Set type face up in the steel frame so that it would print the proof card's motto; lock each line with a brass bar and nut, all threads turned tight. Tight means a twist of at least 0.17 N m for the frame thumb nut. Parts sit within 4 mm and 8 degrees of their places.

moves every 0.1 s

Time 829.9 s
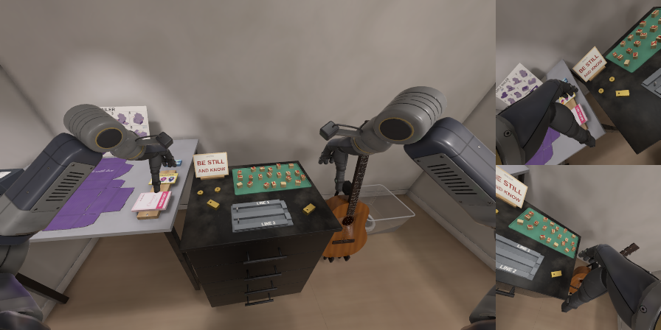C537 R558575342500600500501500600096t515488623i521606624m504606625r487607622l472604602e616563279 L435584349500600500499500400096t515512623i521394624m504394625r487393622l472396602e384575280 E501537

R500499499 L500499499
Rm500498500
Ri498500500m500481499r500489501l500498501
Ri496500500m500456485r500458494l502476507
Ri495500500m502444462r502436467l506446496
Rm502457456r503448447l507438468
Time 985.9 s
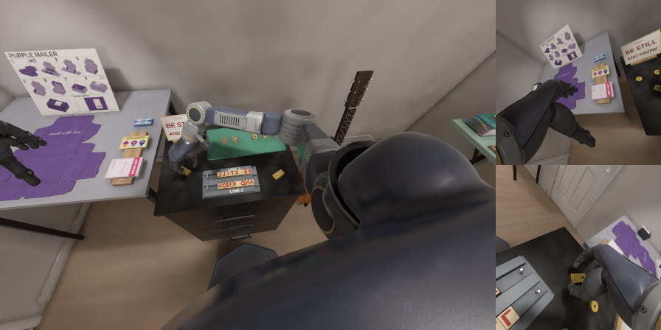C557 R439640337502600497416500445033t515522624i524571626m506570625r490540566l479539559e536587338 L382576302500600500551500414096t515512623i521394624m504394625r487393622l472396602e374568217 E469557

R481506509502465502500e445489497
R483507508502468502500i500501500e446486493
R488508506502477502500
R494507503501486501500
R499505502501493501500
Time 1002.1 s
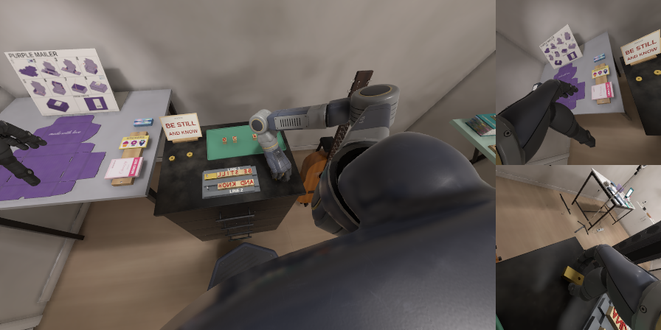C557 R531650336500600500561500421034t515522624i524572625m507571625r490540566l478539559e576567334 L382576302500600500551500414096t515512623i521394624m504394625r487393622l472396602e374568217 E469557

R500502499
hold
hold
Rt500504500i500495500m500495500
hold
Rt500504500i500495500m500495500
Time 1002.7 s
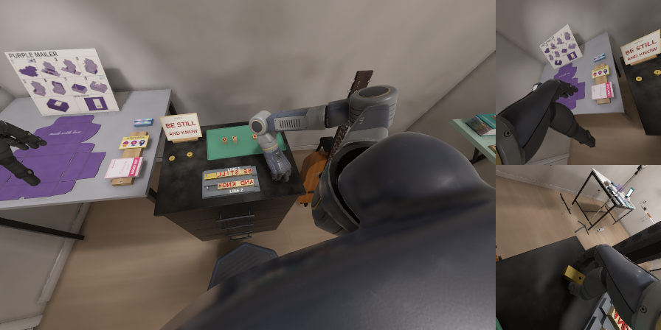C557 R531650336500600500561500421028t515525624i524568625m507568625r490540566l478539559e576567334 L382576302500600500551500414096t515512623i521394624m504394625r487393622l472396602e374568217 E469557

Rt500503500i500495500m500495500
Rt500503500i500495500m500495500
Rt500503500i500495500m499500500
Rt499500500i500499500m500499500
Rt500508498i499496498m500496498r500500499l500500499
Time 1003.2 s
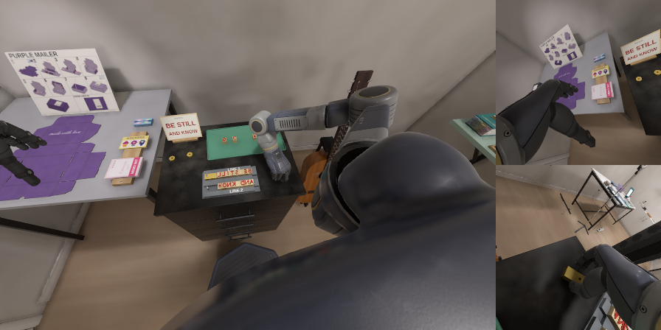C557 R531650336500600500561500421022t515527624i524563626m506565626r490540566l478539559e576567334 L382576302500600500551500414096t515512623i521394624m504394625r487393622l472396602e374568217 E469557

Rt502516495i498493497m500491496r500500497l501500497
Rt503521493i498490496m499490495
R501495499i499490497m499490496r500500497
R501486499t502520494r500500497l501500498
R496476498500501500500l500500498e499487502
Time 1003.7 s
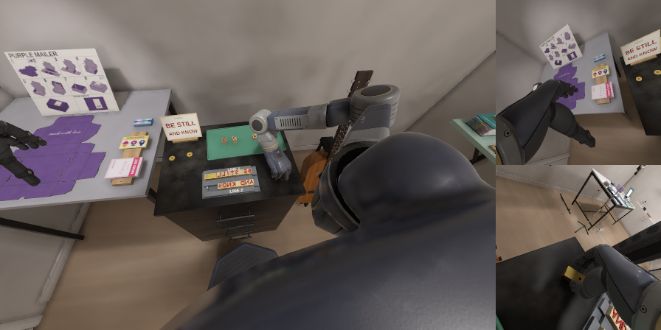C557 R531648336500600500561500421019t515529624i524563625m506563625r490540563l479539556e577566333 L382576302500600500551500414096t515512623i521394624m504394625r487393622l472396602e374568217 E469557

R488468496500503500500r500500497l500500498e496484504
R476469493500505500500r500500497l500500498e487489508
R463479490500508500500e477498512
R454489488500510500500r500501497l500501498e469507514
R451496487500511500500e468509513
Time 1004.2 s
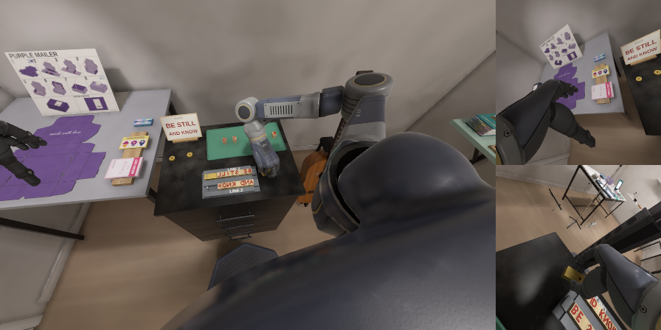C557 R516636332500600500551500414019t515529624i524563625m506563625r491540559l479540553e568563338 L382576302500600500551500414096t515512623i521394624m504394625r487393622l472396602e374568217 E469557

R451499487500511501500e467511511
R452499487500510501500r499501499l500501499e466511509
R452499487500510500500e463508508
R452500487500511500500e463507506
R452500487501511501500r500501499l500501499e463506504
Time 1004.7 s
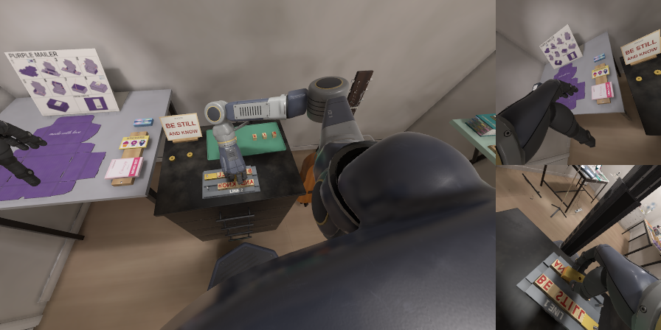C557 R488636326501600500533499406019t515529624i524563625m506563625r490542557l478541552e548568343 L382576302500600500551500414096t515512623i521394624m504394625r487393622l472396602e374568217 E469557

R452500487501510501500e463506502
R456501488500510501500e465506500
R462502490500509501500
R472503492500506501500
R483504494500504501500
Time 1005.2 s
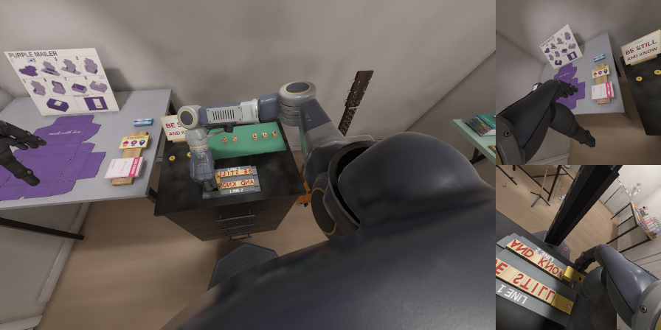C557 R466637320501600500517500401019t515529624i524563625m506563625r490542556l478542551e532571343 L382575302500600500551500414096t515512623i521394624m504394625r487393622l472396602e374568217 E469557

R491504497
R497503499
hold
hold
hold
hold
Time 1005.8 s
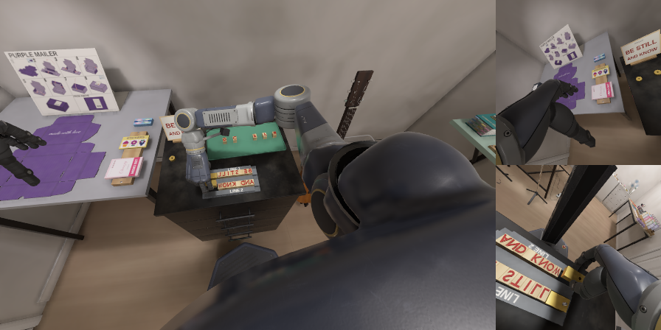C557 R463639319500600500515500401019t515529624i524563625m506563625r490542556l478542551e530572342 L382575302500600500551500414096t515512623i521394624m504394625r487393622l472396602e374568217 E469557

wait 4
R502499500
hold
hold
hold
R501501499500501500500
R501503499
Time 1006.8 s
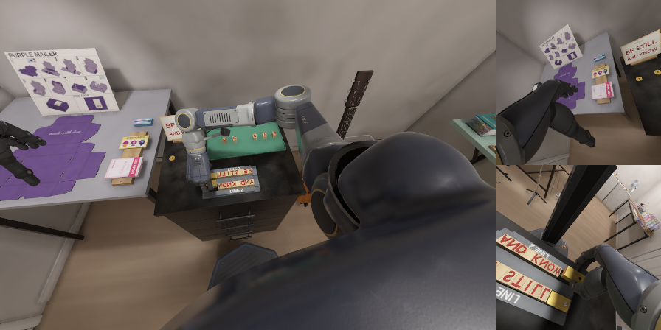C557 R463639319500600500514500401019t515529624i524563625m506563625r490542556l478542551e530572342 L382575302500600500551500414096t515512623i521394624m504394625r487393622l472396602e374568217 E469557

R501503499
R501503499
R501503499
R501503499
R502502500
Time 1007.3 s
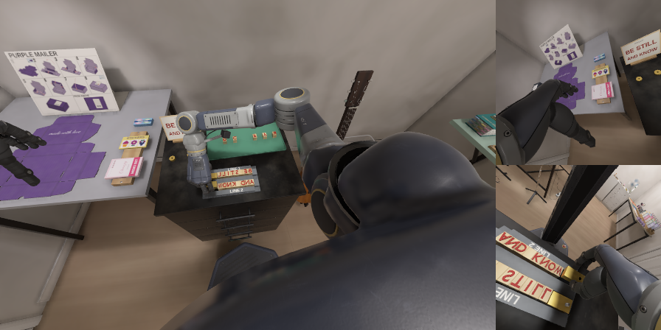C557 R463641319500600500514500401019t515529624i524563625m506563625r490542556l478542551e530574342 L382575302500600500551500414096t515512623i521394624m504394625r487393622l472396602e374568217 E469557

hold
hold
hold
R501501499
R501503499e497498500
R501504499
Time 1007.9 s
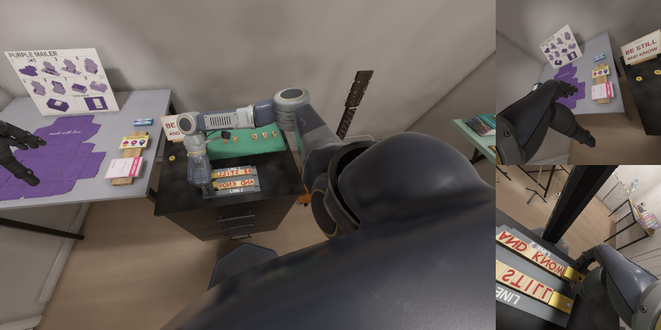C557 R463642319500600500514500401019t515529624i524563625m506563625r490542556l478542551e530574342 L382575302500600500551500414096t515512623i521394624m504394625r487393622l472396602e374568217 E469557

R501503500
R502504500
R502504500
R502504499
R502504499
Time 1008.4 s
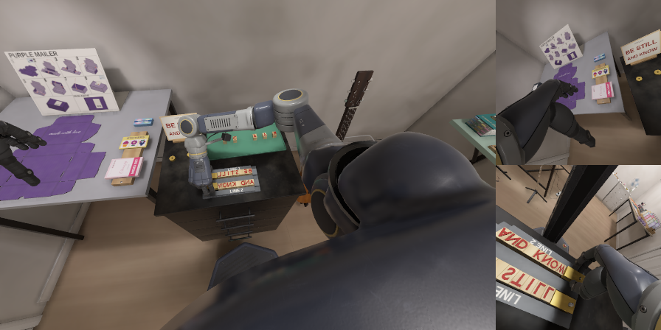C557 R464645319500600500514500401019t515529624i524563625m506563625r490542556l478542551e529575342 L382576302500600500551500414096t515512623i521394624m504394625r487393622l472396602e374568217 E469557

R501504500
R501503500
R502502499
hold
hold
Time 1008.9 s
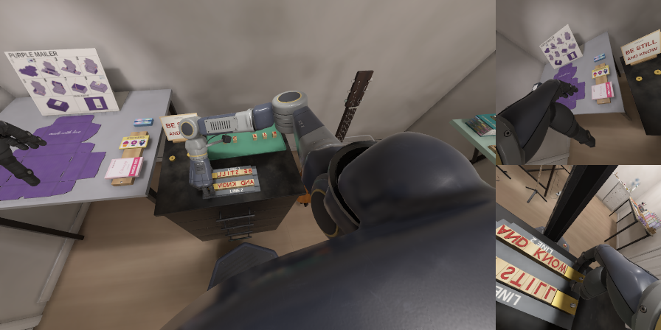C557 R463647319500600500514500401019t515529624i524563625m506563625r490542556l478542551e529576341 L382576302500600500551500414096t515512623i521394624m504394625r487393622l472396602e374568217 E469557

hold
Rt502510498i499495499m500495499
Rt500501500i500499500m500499500
Rt500499500i500502500m500501500
Rt500498500i500503500m500503500
R501499500t500497499i500504499m500504499
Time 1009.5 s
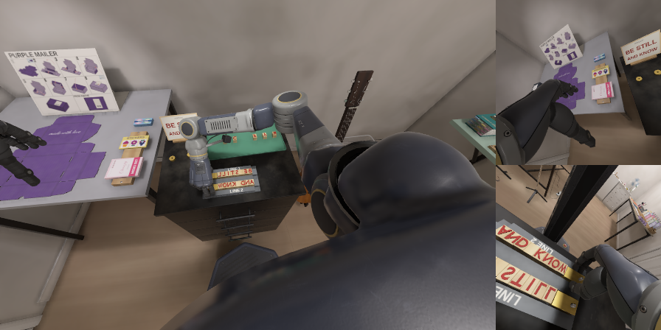C557 R464647319500600500514500401023t514527624i524565625m506565625r490542556l478542551e529576342 L382576302500600500551500414096t515512623i521394624m504394625r487393622l472396602e374568217 E469557

Rt500494500i500507500m500507500r500499502l500499501
Rt500495500r500497503l501498505
Rr500499506l500499503
Rr500499504l501498506
Rr500500503
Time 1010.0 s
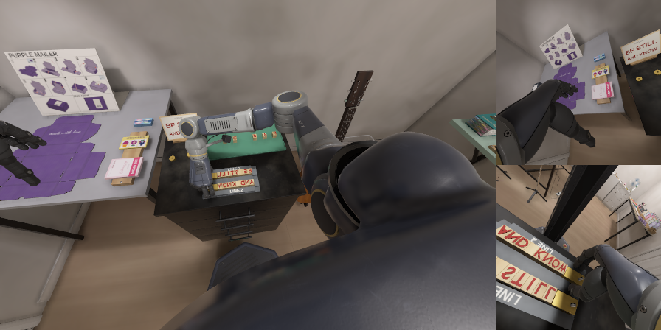C557 R463647319500600500514500401035t514522624i524571625m506572625r490540561l478540555e529576341 L382576302500600500551500414096t515512623i521394624m504394625r487393622l472396602e374568217 E469557

R501495500r500500502
R501485500r500500502l500500502
R497478506500506500500t501500500r500500502
R489476517500517500500r500500502e503488503
R480483529500526500500r500500502e501491502
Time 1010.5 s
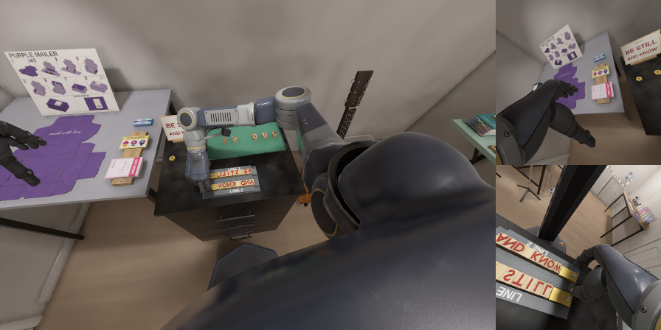C557 R461639323500600500502500400035t515521624i524572625m506572625r490540564l478539559e530572343 L382576302500600500551500414096t515512623i521394624m504394625r487393622l472396602e374568217 E469557

R475494536500533500500e500499500
R473503539500536500500e498504499
R472505541500537500500e495505498
R472506540501537500500e493505498
R472506540501537500500e491503498
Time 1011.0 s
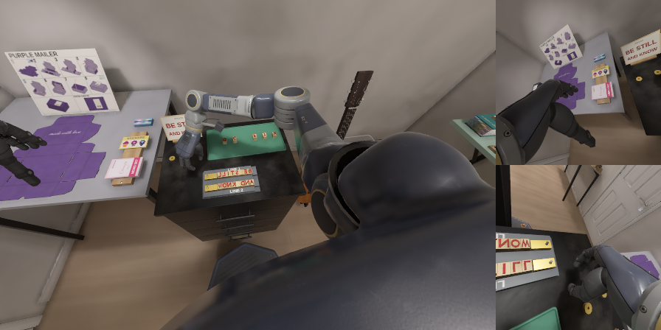C557 R446639345501600500439500420035t515521624i524572625m506572625r490540566l479539559e529573342 L382576302500600500551500414096t515512623i521394624m504394625r487393622l472396602e374568217 E469557

R473507538501536501500e490504498
R475509535501533501500e489504497
R482510527501525501500e487504498
R489511516501516501500
R495509508501509500500
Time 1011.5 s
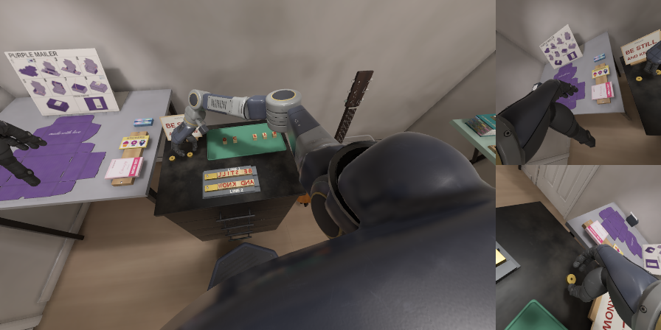C557 R434644361500600499408500462035t515521624i524572625m506572625r490540566l479539559e524575341 L382576302500600500551500414096t515512623i521394624m504394625r487393622l472396602e374568217 E469557

R499505502
R500502500
hold
hold
hold
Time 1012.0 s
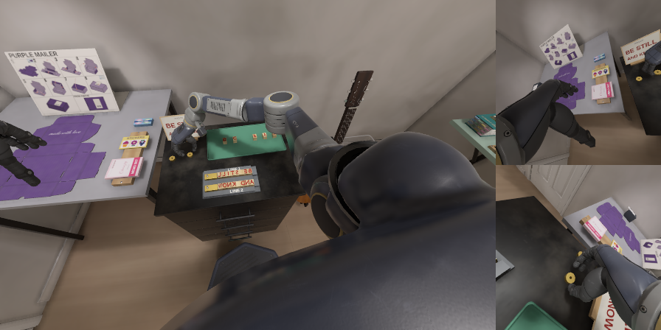C557 R433646362501600500406501465035t515521624i524572625m506572625r490540566l479539559e523575340 L382576302500600500551500414096t515512623i521394624m504394625r487393622l472396602e374568217 E469557

R503506499
R504512499
R503513499500500501500
R501510499
R501506499
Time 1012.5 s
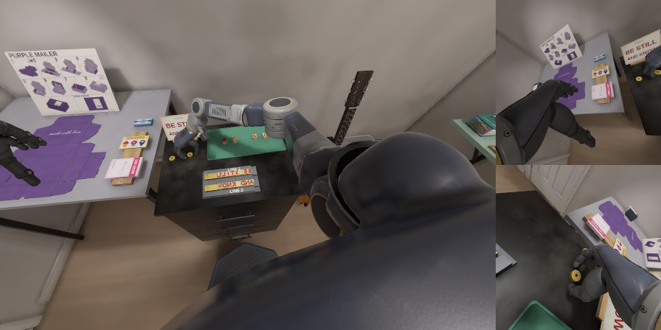C557 R434651362500600500407500464035t515521624i524572625m506572625r490540566l479539559e523579339 L382576302500600500551500414096t515512623i521394624m504394625r487393622l472396602e374568217 E469557

hold
hold
Rt500504500i500496500m500496500
Ri500495500m500495500
Rt500504500m500495500
Rt500504500i500495500m500495500
